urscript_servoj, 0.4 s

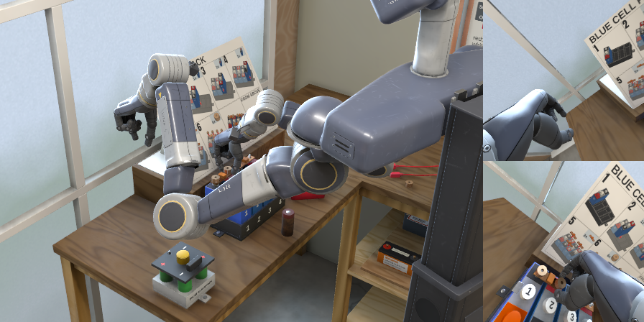R joints -12 45 -37 75 7 -80 32, 552 84 148, 0 0 -100, 96 28 0, 12, tips 14 27 124, 17 65 126, 7 44 70, -10 42 62, -21 40 56. L joints 45 63 -38 96 33 -105 24, 546 334 324, 0 0 -100, -97 -26 0, 14, tips 15 -26 125, 15 -67 125, 6 -44 74, -10 -40 66, -22 -39 59. Torso joints 632. Base. Camera -666 954 1085, 68 -51 -52, -60 -80 1
servoj([-0.2087, 0.7835, -0.6425, 1.3175, 0.1227, -1.3979, 0.5585]) # right
rq_move(222) # right
set_thumb([0.014, 0.027, 0.124]) # right
set_index([0.017, 0.065, 0.126]) # right
set_middle([0.007, 0.044, 0.070]) # right
set_ring([-0.010, 0.042, 0.062]) # right
set_little([-0.021, 0.040, 0.056]) # right
servoj([0.7886, 1.0981, -0.6686, 1.6702, 0.5798, -1.8333, 0.4267]) # left
rq_move(218) # left
set_thumb([0.015, -0.026, 0.125]) # left
set_index([0.015, -0.067, 0.125]) # left
set_middle([0.006, -0.044, 0.074]) # left
set_ring([-0.010, -0.040, 0.066]) # left
set_little([-0.022, -0.039, 0.059]) # left
set_torso([0.632])
set_base([0.000, 0.000, 0.0000])

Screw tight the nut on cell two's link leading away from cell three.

rq_move(255) # right
set_thumb([0.005, 0.039, 0.124]) # right
set_index([0.027, 0.054, 0.125]) # right
set_middle([0.007, 0.044, 0.069]) # right
set_little([-0.021, 0.041, 0.055]) # right
set_thumb([0.016, -0.026, 0.125]) # left
set_little([-0.021, -0.039, 0.059]) # left
set_base([0.000, 0.000, -0.0003])
